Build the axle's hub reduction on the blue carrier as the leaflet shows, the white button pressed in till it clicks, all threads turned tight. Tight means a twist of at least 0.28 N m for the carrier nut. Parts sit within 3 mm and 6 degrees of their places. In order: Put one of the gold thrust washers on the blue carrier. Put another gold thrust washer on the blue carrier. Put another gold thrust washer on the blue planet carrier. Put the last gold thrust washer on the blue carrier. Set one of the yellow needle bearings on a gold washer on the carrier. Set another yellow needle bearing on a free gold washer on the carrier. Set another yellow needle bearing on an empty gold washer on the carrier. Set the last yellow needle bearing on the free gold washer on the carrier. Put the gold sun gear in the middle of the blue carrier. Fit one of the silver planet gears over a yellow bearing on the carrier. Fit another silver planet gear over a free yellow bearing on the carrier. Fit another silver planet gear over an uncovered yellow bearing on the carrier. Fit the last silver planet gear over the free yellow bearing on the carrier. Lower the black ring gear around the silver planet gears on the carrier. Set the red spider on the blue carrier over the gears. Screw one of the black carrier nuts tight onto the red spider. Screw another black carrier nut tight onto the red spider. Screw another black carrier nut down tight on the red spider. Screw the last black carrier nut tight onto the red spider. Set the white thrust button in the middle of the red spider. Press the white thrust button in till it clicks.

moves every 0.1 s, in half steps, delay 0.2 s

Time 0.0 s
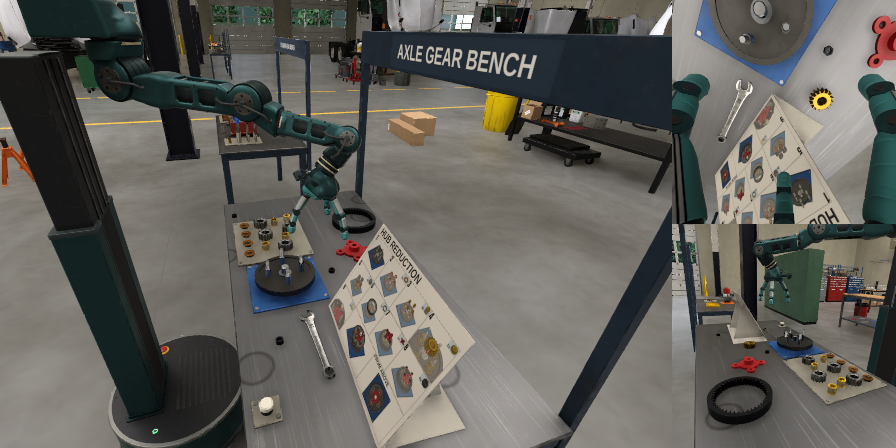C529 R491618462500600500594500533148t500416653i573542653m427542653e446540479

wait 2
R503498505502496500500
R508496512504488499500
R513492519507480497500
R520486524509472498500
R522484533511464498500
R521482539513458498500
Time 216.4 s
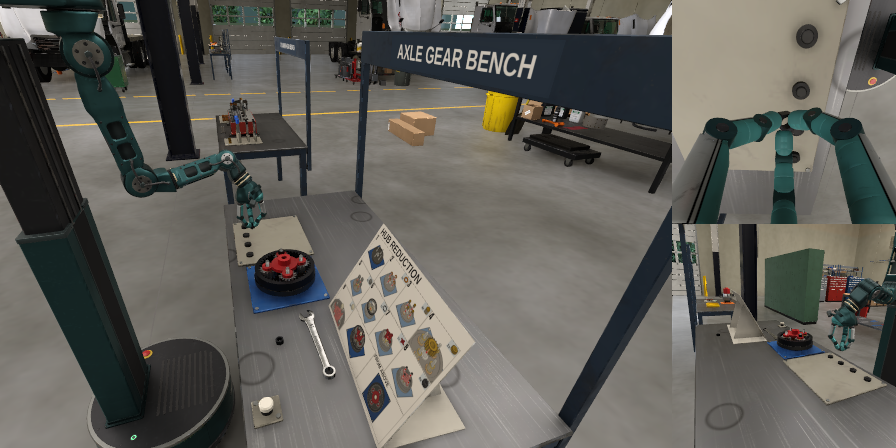C529 R428654525500600500402500519009t500488651i512507651m489507651e354600494

R555480407498510500500
R555482407498510500500
R555482409498512498500
R553486409498512498500
R553488409498510500500
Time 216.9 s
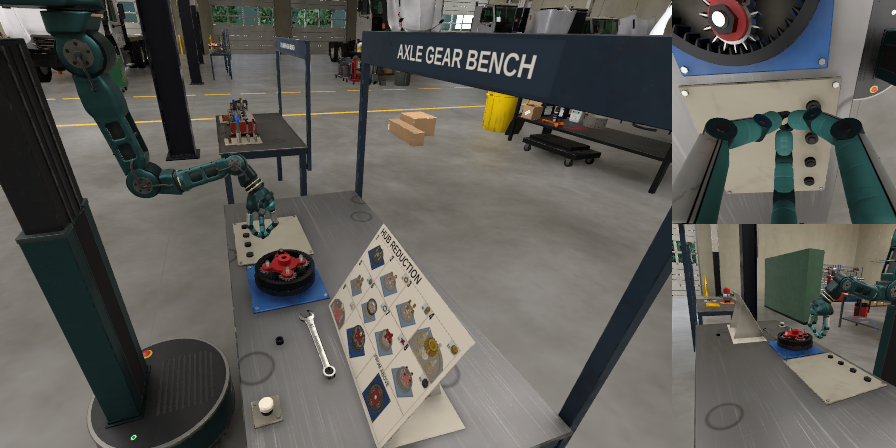C529 R443649499499600500404499528009t500488651i512507651m489506651e363599492

R555492407500510500500
R552494413500510500500
R531496445
R510498482498502500500
hold
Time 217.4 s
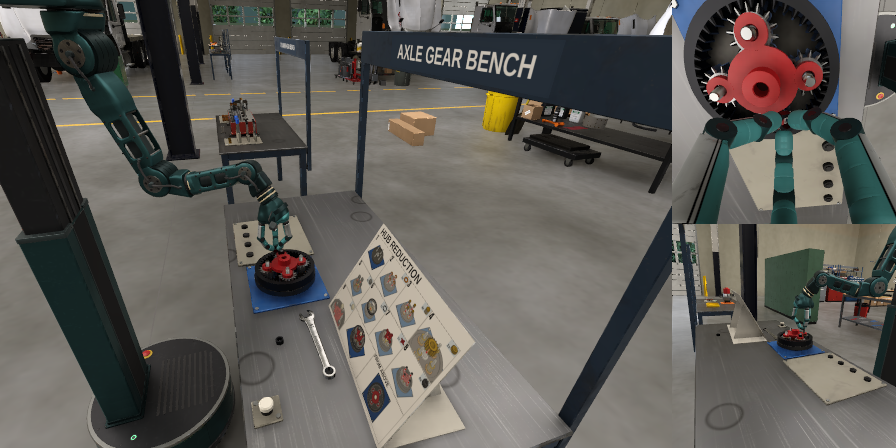C529 R457647476500600501407499537009t500488651i512507651m489506651e375595486

hold
hold
hold
R502502500
hold
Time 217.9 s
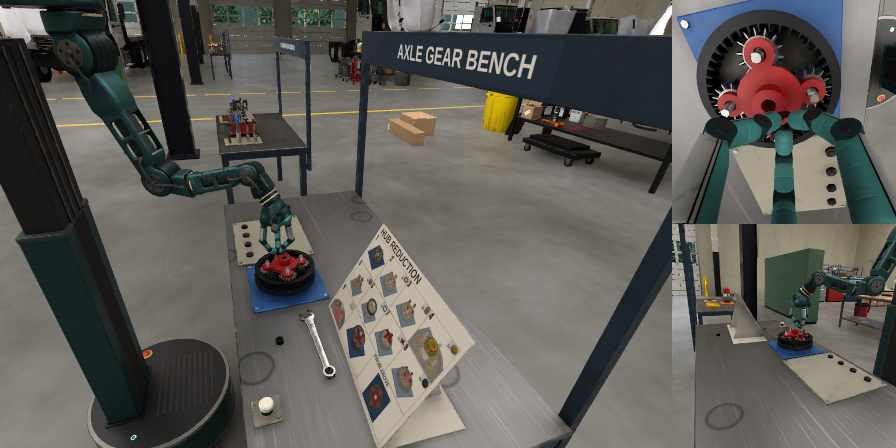C529 R457647475500600500407500538009t500488651i512507651m489506651e375595487

R502500502i477487483m523485483
Rm523485483
Rm523485483
Rm523485483
Rm523485483 B496500498
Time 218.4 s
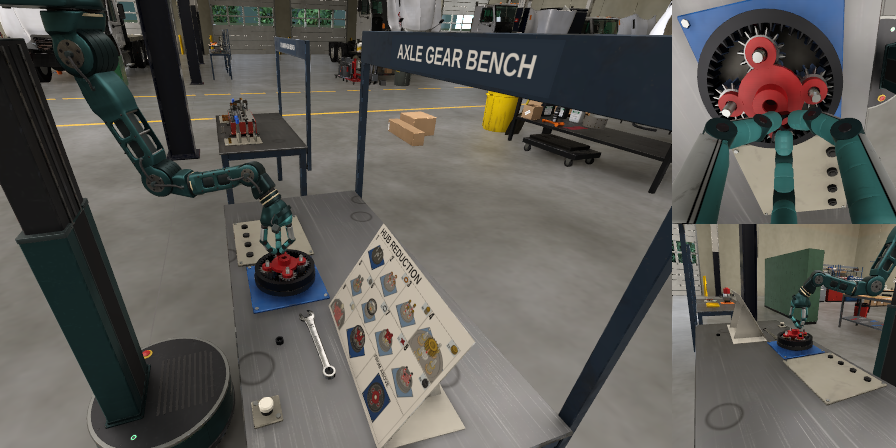C529 R457647475500600500407500538009t500488651i512507651m489506651e376595487

Rm523485483 B487500494
Rm523485483 B478500491
Rm523485483 B478500491
Rm523485483
Rm523485483
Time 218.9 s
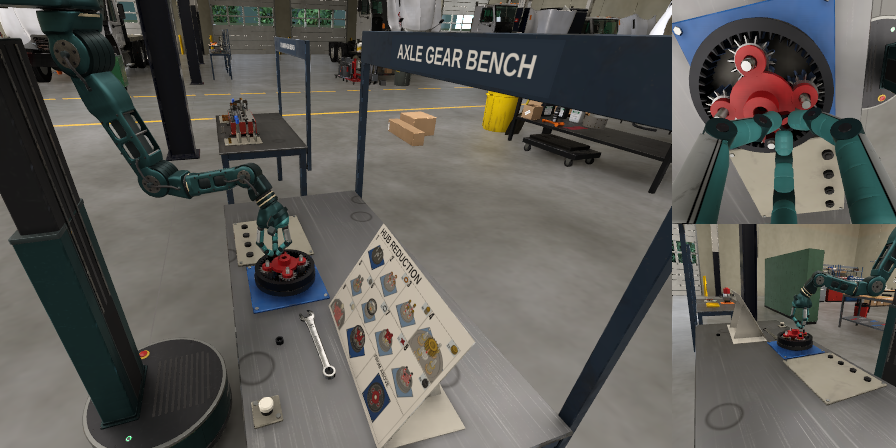C529 R452647471499600500408499539009t500488651i512507651m489506651e369595483

Rm523485483
Rm523485483
Rm523485483
Ri477487482m522485483
Rm522485483
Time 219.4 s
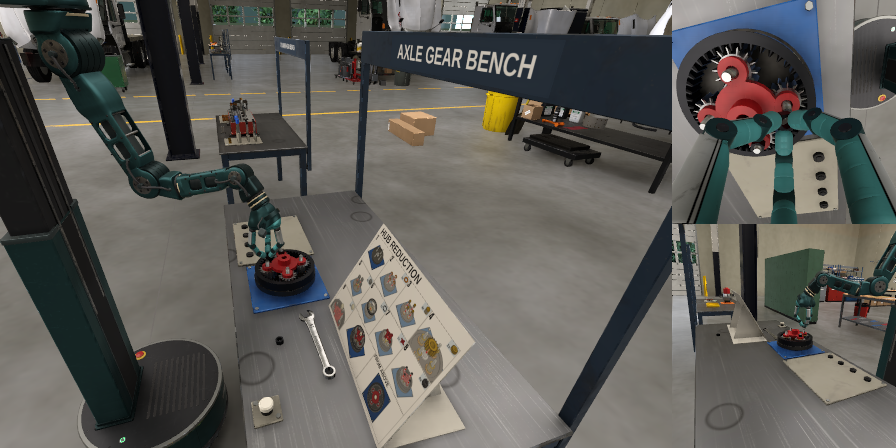C529 R451647470499600500408499540009t500488651i512507651m489506651e368595483

Rm522485483
Rm522485484
Rm522485484
R498502510m522485484
R480500541m522485484
